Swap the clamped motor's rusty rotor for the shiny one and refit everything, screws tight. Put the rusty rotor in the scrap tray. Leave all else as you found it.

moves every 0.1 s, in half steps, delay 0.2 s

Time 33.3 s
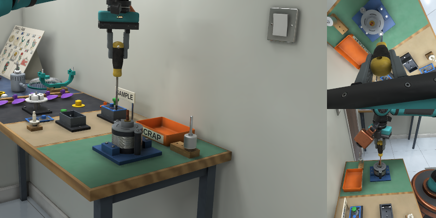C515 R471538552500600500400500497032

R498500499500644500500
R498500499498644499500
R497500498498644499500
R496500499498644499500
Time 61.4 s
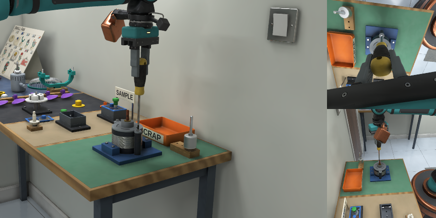C515 R488546531500600500465500406032

hold
hold
hold
hold
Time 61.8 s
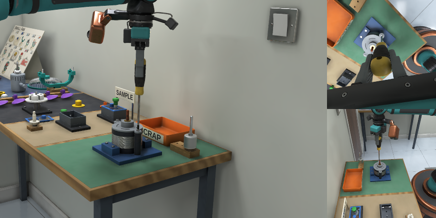C515 R488546531500600500505500400032

R496498499500506500500
R497494501500518500500
R497492501500556500500
R497494501501596498500
R498496499501628498500
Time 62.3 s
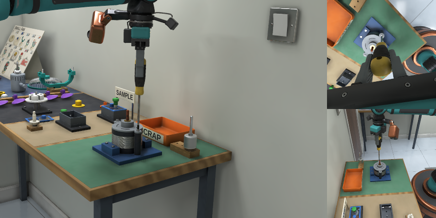C515 R488546531500600500500500400032

R497498498501642498500
R497498498501646498500
R497500498501646498500
R498500499501646498500
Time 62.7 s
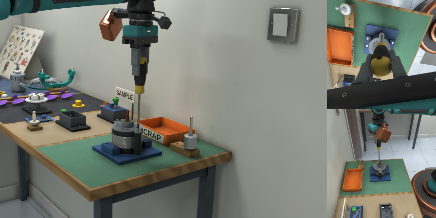C515 R488545531500600500436500424032

R498500499501646498500
R497498498500646500500
R497498498500646500500
R497498498500646500500
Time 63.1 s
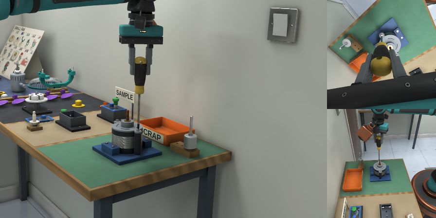C515 R489545531500600500400500497032

R497500498501646498500
R496500499501646498500
R494500498501646498500
R496498499500646500500
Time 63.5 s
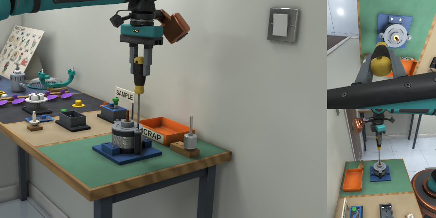C515 R489545531500600500430500572032

R496498499500646500500
R496498499500646500500
R496498499498644499500
R494498498499642502500
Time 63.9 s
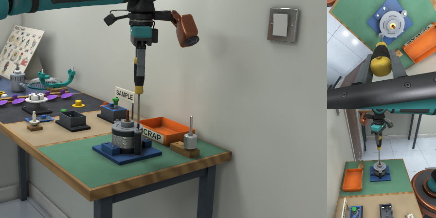C515 R488545531500600501507499600032

R496498499499644502500
R496500499500644500500
R497504501500644500500
R496508502500640500500
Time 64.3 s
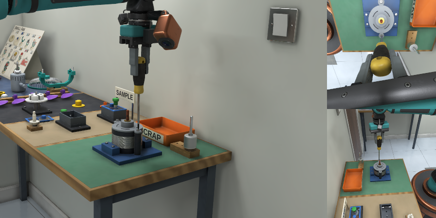C515 R488545531500600500578500563032

R497508501500578500500
R497504501500490500500
R498502499500410500500
R497502498500372500500
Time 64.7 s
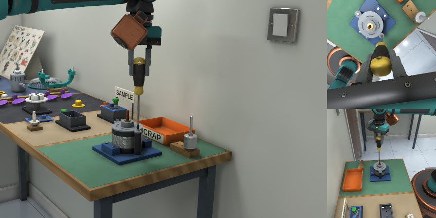C515 R488546531500600500600500502032

R497502498500360500500
R497502498500358500500
R498502499500356500500
R498502499500356500500
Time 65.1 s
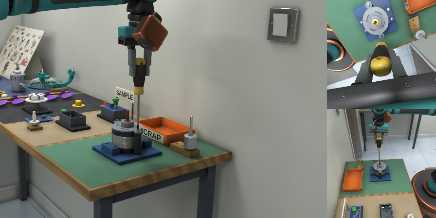C515 R488546531500600500576500564031

R498502499500356500500
R498502499501358498500
R498502499501358498500
R497502501501358498500
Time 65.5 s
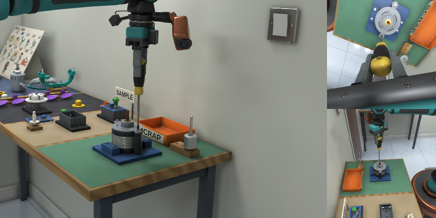C515 R488546531500600500506500600031

R497502501501356498500
R497502501501356498500
R497502501500356500500
R499502502500356500500
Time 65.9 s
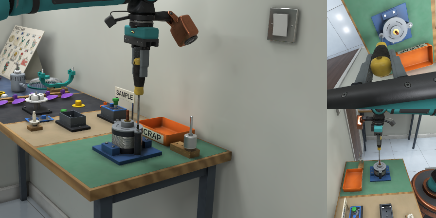C515 R488546531500600500432500573031

R499502502500358500500
R497502501500358500500
R497502501501358498500
R497502501501356498500
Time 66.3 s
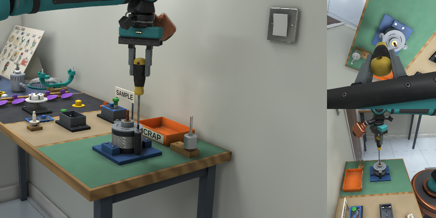C515 R488546531500600499400500502031

R497502501500356500500
R497502501500356500500
R497502501500358500500
R496502499500358500500
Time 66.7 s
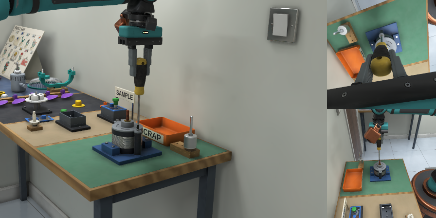C515 R488546531500600500430500429031

R496502499500382500500
R497502501500424500500
R497502501
hold
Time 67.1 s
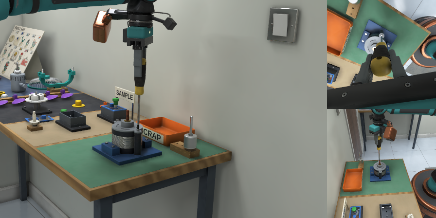C515 R488546531500600500497500400031

hold
hold
R496498499501504498500
R497494501501516498500
R497492501501556498500
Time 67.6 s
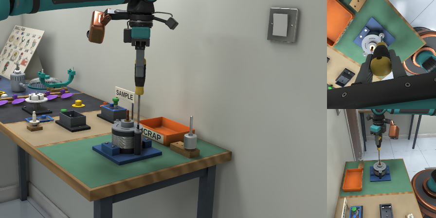C515 R488546531500600500505500400031

R498492499503598499500
R498496499502630501500
R498498499502642501500
R498500499500646500500
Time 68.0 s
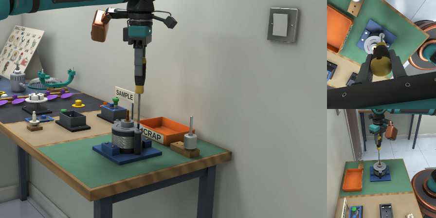C515 R488545531500600500471500404031

R497500498501646498500
R497500498501646498500
R497498498501646498500
R497498498500646500500
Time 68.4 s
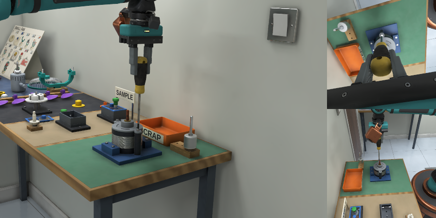C515 R489545531500600500410500456031

R497498498500646500500
R497500498500646500500
R496500499501646498500
R496500499500646500500
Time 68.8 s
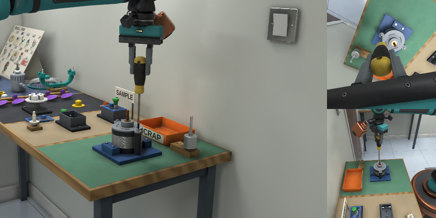C515 R489545531500600500407500537031

R496498499500646500500
R496498499500646500500
R496498499498648499500
R494498498498648499500
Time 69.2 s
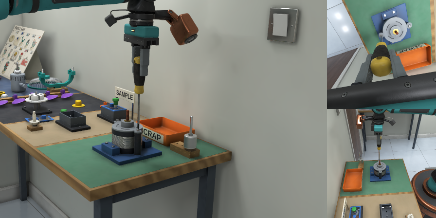C515 R488545531500600501456499590031

R494498498500646500500
R496500499500646500500
R496500499500646500500
R497500501499646502500
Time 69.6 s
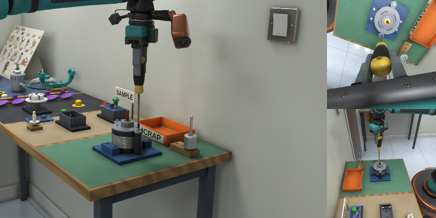C515 R488545531501600501547499588031

R497502501501644503500
R497506501502636501500
R496508499500568500500
R496504499500480500500
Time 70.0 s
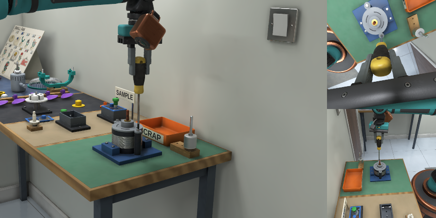C515 R488545531500600500597500525031

R496502499500406500500
R498502499500370500500
R498502499500360500500
R498502499500358500500
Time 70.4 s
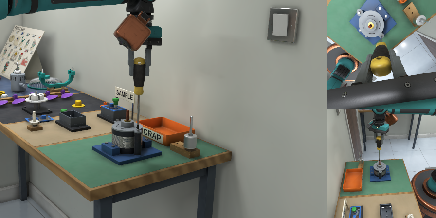C515 R488546531500600500595500532031

R498502499500358500500
R498502499501358498500
R498502499501356498500
R498502499501356498500
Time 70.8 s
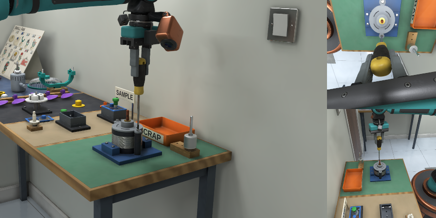C515 R488546531499600500543500590031

R497502501499356497500
R497502501499358497500
R497502501501358498500
R498502499501358498500
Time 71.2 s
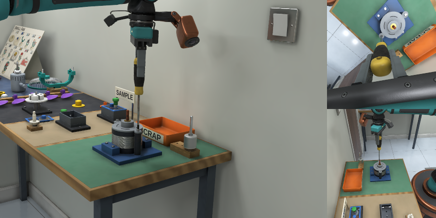C515 R488546531500600500464500593031

R500502500500356500500
R499502502501356498500
R499502502500356500500
R497502501501358498500
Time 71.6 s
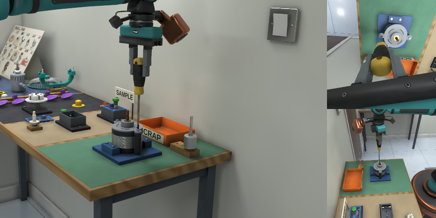C515 R488546531500600500408500539031

R497502501501358498500
R497502501501358498500
R496502502500358500500
R496502502500358500500
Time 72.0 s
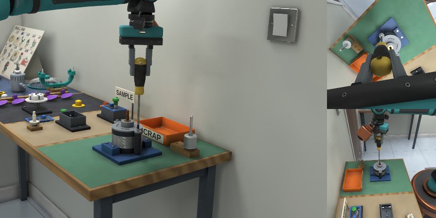C515 R488546531500600500408500460031

R496502502500358500500
R496502499502358501500
R497502501502384501500
R497502501502428501500
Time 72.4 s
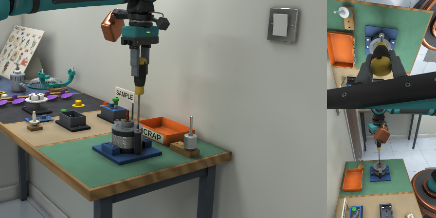C515 R488546531500600499456500410031

hold
hold
hold
hold
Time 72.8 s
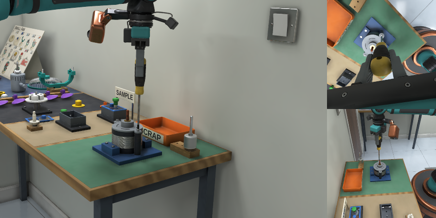C515 R488546531500600500505500400031

R496498499501504498500
R496494499501518498500
R497492501503556499500
R498492499502598501500
R498496499502630501500
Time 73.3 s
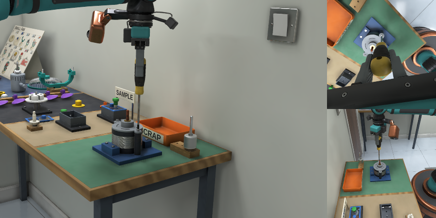C515 R488546531501600499500499400031

R498500499500642500500
R498500499501644498500
R498500499501646498500
R497498498501646498500
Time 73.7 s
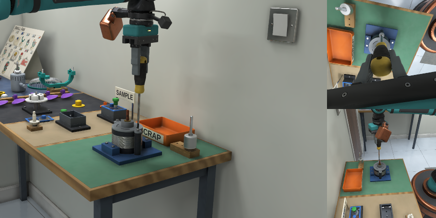C515 R488545531500600500435500424031

R497498498500646500500
R497498498500646500500
R497500498500646500500
R497500498501646498500
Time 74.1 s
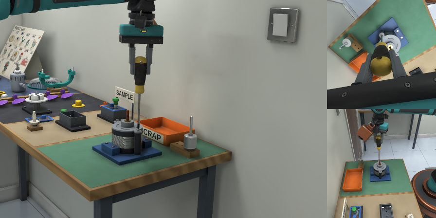C515 R489545531500600500400500496031

R496498499501646498500
R496498499500646500500
R496498499500646500500
R496500499500646500500
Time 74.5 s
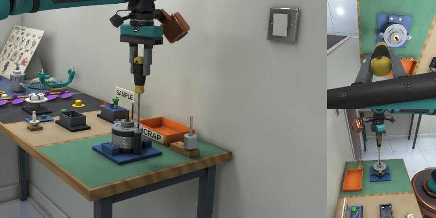C515 R489545531500600501430499572031

R494500498498648499500
R494498498500648500500
R496498499499646502500
R496498499499646502500
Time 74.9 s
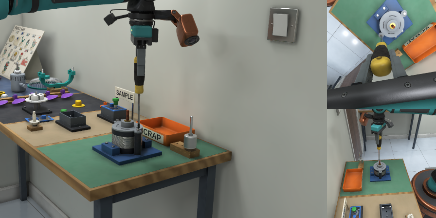C515 R488545531500600501507499600031

R496498499499644502500
R496500499500642500500
R496502499500640500500
R497508501500636500500
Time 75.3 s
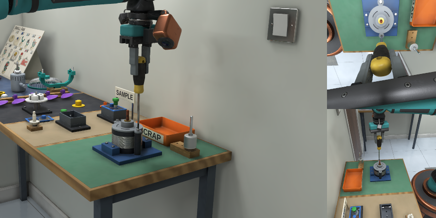C515 R488545531500600500578500562031

R497508501500576500500
R497506501500490500500
R498502499500412500500
R498502499500372500500
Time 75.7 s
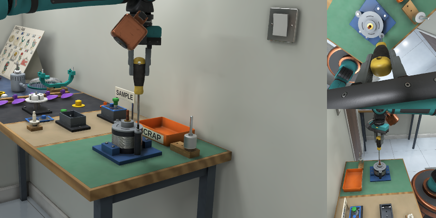C515 R488546531501600500600499503031

R498502499500360500500
R498502499500356500500
R497502498500356500500
R498502499501356498500
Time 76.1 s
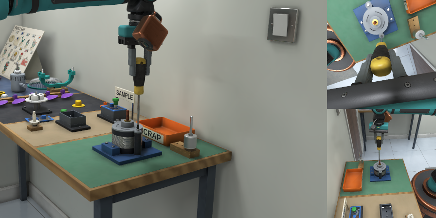C515 R488546531500600500577500564031

R498502499501356498500
R497502501501356498500
R497502501499356497500
R497502501499356497500
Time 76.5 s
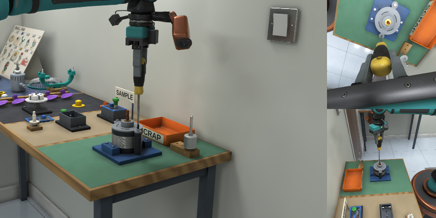C515 R488546531500600500506500600031

R497502501501356498500
R500502500500358500500
R500502500500358500500
R499502502501358498500
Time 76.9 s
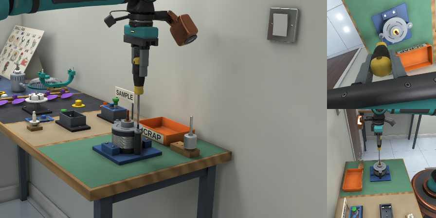C515 R488546531500600500432500573031

R497502501501356498500
R497502501501356498500
R497502501501356498500
R497502501500356500500
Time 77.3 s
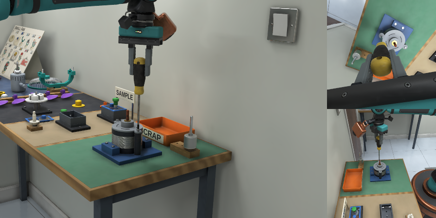C515 R488546531500600500400500502031

R497502501500356500500
R497502501500356500500
R497502501500356500500
R497502501500356500500
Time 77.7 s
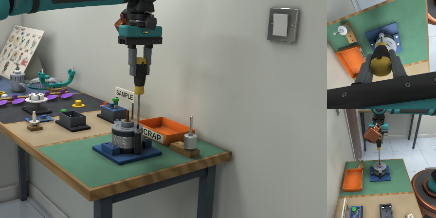C515 R488546531500600500430500429031

R497502501500380500500
R497502501500424500500
hold
hold
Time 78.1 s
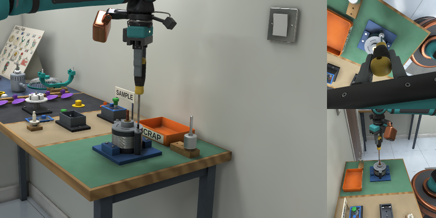C515 R488546531500600500497500400031

hold
hold
R497498501503504499500
R497494501503516499500
R497492501503556499500
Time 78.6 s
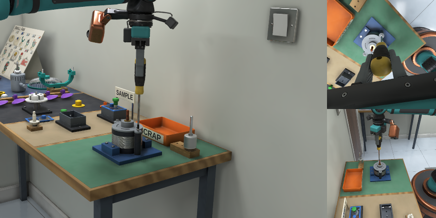C515 R488546531500600499505499400031

R497494501503598499500
R498496499502630501500
R498498499500642500500
R498498499500644500500
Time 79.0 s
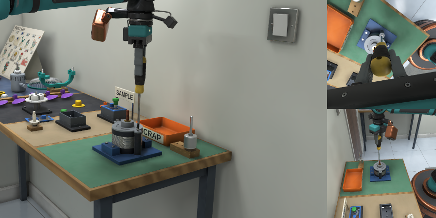C515 R488545531500600500471500404031

R497500498501646498500
R497498498501646498500
R497498498501646498500
R497498498500646500500
